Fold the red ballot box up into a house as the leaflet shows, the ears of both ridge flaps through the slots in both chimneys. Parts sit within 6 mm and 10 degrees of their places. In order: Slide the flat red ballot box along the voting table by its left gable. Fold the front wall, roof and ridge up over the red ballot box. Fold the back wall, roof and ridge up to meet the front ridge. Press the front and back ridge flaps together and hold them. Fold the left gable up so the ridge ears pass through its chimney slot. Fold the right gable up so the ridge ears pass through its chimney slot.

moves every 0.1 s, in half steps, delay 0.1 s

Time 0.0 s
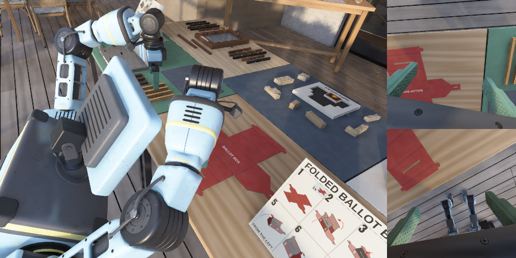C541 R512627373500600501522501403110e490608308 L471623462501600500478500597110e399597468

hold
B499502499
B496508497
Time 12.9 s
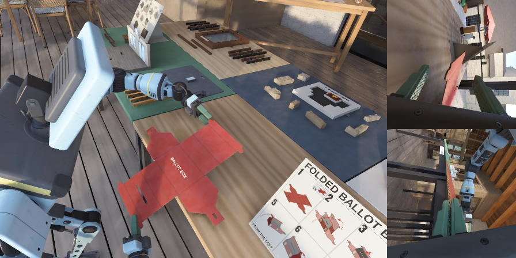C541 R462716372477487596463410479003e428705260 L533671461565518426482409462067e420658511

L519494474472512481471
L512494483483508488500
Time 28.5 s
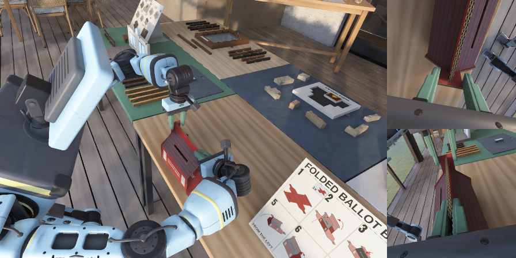C541 R515662405450534580585500553006e483647312 L495658437500600502416501446039e442622488

hold
hold
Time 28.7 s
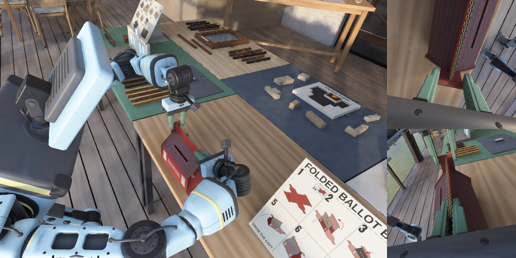C541 R515662405450534580585500553006e483647312 L495658437500600502416501446039e442622488

R498502502500498500524 L502504498496500500511
R500500500498498498500
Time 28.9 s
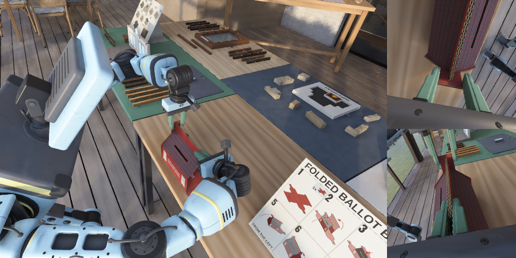C541 R515662405450534580585500553006e483647312 L495658437500600502416501446039e442622488

R505496492487500493500 L500504502
R512492479473500483537 L495500506
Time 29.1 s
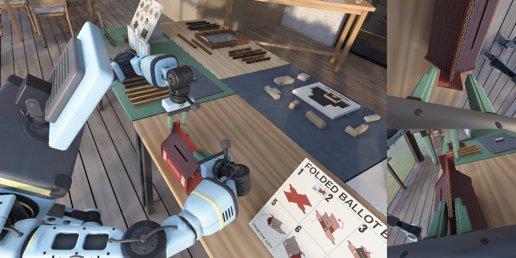C541 R515662405450534579585500553021e483646312 L496659436500600501416500446050e442622488

R521492464462500474500 L491498509
R533496447453500469500 L491498513500500500480
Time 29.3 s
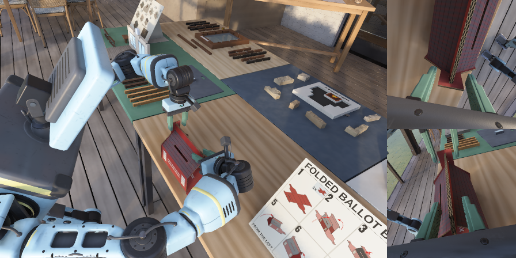C541 R517661403452544576585500553044e483642312 L495659437500600500416500446050e442622489

R547506428447500467500 L493500509
R554520415445500465500
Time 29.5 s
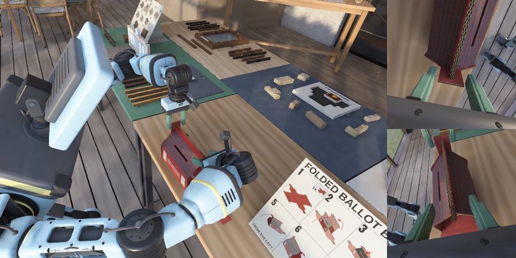C541 R520661398459562567585500553058e482634314 L494659438500600500416500446047e441623490

R561544407445500465500
R563568408447500467500
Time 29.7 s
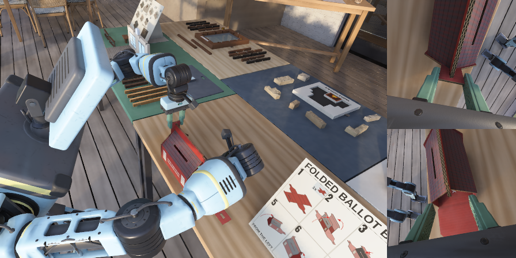C541 R526663388468579552585500553058e481628315 L494659439500600500416500446039e440623491

R558588413447500467500
R552592423447498467500
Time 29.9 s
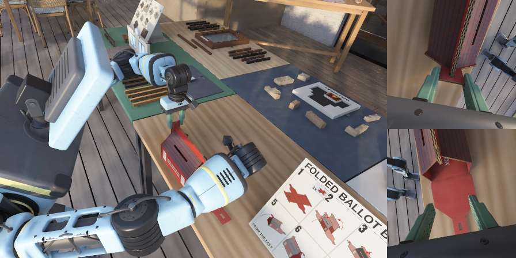C541 R533670378478591535585500553058e481627316 L494659439500600500416500446039e440623491

R540578441454498472500e497498506
R526558462466500479500e497494510
